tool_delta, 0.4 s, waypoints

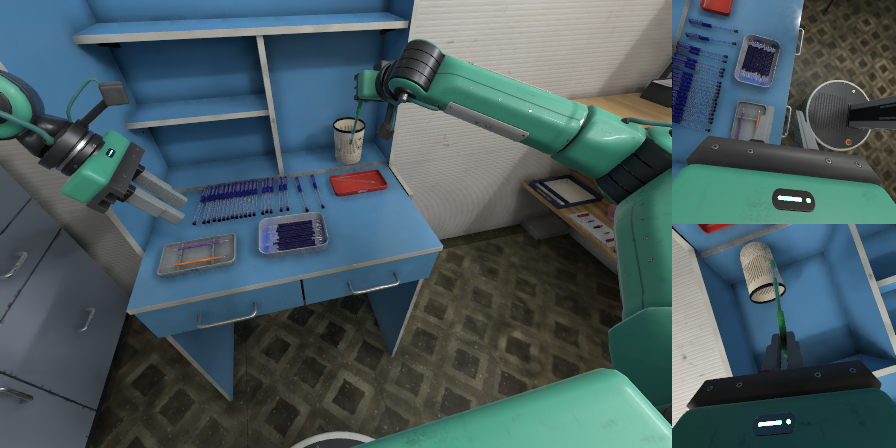R 66 241 674, -32 48 82, -95 -16 -27, 9. L -253 287 330, 54 83 14, 26 0 -97, 30. Base. Camera 499, 0 70 72, 100 0 0

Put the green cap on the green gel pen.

R473478507493483477491 L494507492500500500500 B500500500
